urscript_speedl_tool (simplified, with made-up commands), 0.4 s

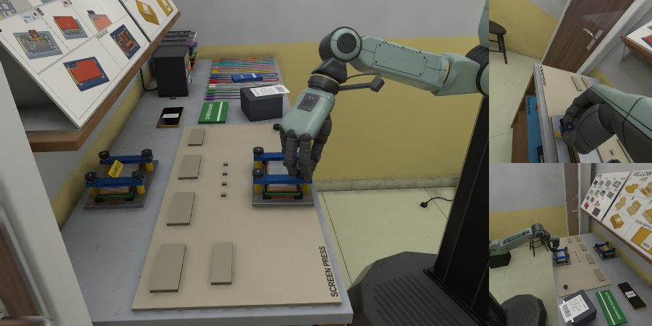R 120 431 710, -1 100 -2, -68 -2 -74, 13, tips 16 40 148, 31 71 149, 9 73 149, -13 51 68. Base. Camera 504, -2 50 87, 100 3 0

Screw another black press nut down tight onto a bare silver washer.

speedl(in_tool([0.000, 0.001, 0.000, 0.00, -0.03, 0.56]), a=5)
rq_move(255)
set_thumb([0.003, 0.000, -0.003])
set_index([0.000, 0.000, 0.000])
set_middle([0.000, 0.000, 0.000])
set_ring([0.000, 0.000, 0.000])
set_base([0.000, 0.000, 0.000])
